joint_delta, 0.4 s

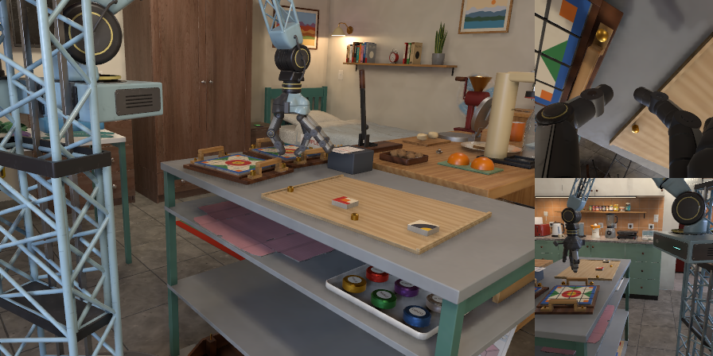R joints 32 39 5 117 -8 24 54, 572 -272 104, 1 -1 -100, 25 -97 1, 27, tips 0 -27 176, 30 124 157, 0 24 178, -30 125 157. Torso joints 658. Camera -655 -899 373, 84 48 -26, 50 -86 3

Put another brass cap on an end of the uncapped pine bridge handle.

R600501555542399471294501t500500500i500500500m500500500r500500500
